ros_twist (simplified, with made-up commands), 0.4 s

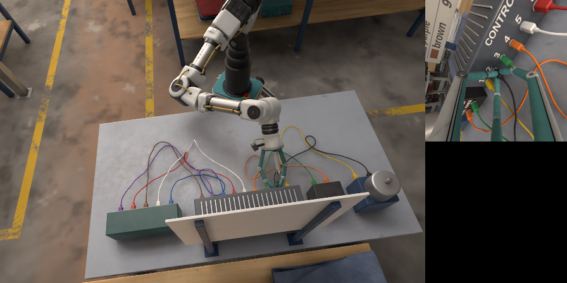R 502 -731 61, 47 -63 -62, -37 50 -79, 7, tips 0 -2 196, 10 9 199, -11 9 199. Base. Camera 506 -1122 1039, -27 40 -87, 88 47 -6

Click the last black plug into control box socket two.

twist: {linear: {x: 0.004, y: 0.000, z: -0.003}, angular: {x: 0.00, y: 0.00, z: 0.00}}
gripper: {position: 0.032}
thumb: {thumb_x: 0.000, thumb_y: -0.005, thumb_z: 0.002}
index: {index_x: 0.000, index_y: 0.000, index_z: 0.000}
middle: {middle_x: 0.002, middle_y: 0.000, middle_z: -0.002}
cmd_vel: {linear: {x: 0.000, y: 0.000}, angular: {z: 0.000}}
